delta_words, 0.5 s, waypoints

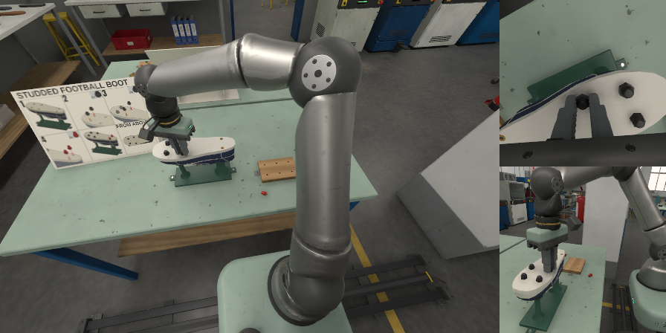R -217 450 409, 0 100 -1, -98 0 18, 15. Camera 632, 0 79 61, 100 0 0

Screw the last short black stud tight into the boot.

R right 0 cw 63 close 15
